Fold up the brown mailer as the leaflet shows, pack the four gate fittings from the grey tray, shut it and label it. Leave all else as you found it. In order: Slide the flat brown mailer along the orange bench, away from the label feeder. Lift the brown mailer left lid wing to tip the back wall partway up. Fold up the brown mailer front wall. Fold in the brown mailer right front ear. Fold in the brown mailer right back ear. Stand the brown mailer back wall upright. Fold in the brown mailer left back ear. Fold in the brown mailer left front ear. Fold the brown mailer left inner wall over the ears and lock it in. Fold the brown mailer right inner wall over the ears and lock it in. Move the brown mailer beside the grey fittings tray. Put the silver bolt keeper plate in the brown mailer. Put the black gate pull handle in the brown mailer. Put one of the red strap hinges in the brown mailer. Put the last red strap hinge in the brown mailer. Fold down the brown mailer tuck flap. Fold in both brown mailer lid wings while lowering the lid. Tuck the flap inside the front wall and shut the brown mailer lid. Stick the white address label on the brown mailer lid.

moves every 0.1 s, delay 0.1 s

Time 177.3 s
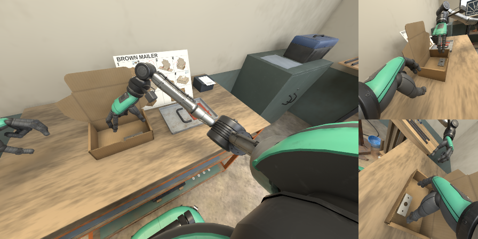C547 R455592326500600500411501454096t515489623i523601626m506601626r490540566l479539559e545576308 L390588299554583512467534412048t515485624i524422625m506422625r491460566l479461559e388561198 E472540

Rm501459453
Rm502482464
hold
hold
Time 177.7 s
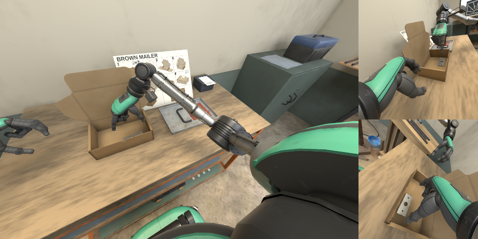C547 R455592326500600500411501454071t515488623i516605624m506544579r490540566l479539559e545576308 L390588299554583512467534412048t515485624i524422625m506422625r491460566l479461559e388561198 E472540

Rm500500499
hold
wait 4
R522498508500511500500t500507501i499491501
R544497516500523500500t500512501i499486501
